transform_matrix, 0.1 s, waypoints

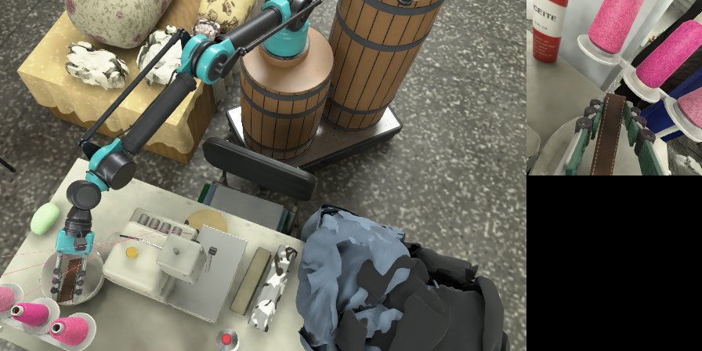R 1145 598 134, 51 76 -40, 85 -40 33, 33. Camera 789 942 1223, -20 -37 -91, -91 41 3
matrix: -0.092 0.855 0.511 1.145 0.511 -0.400 0.761 0.598 0.855 0.331 -0.400 0.134; gripper: 0.033

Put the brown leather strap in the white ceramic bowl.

matrix: -0.091 0.856 0.509 1.145 0.514 -0.398 0.760 0.600 0.853 0.331 -0.404 0.122; gripper: 0.000
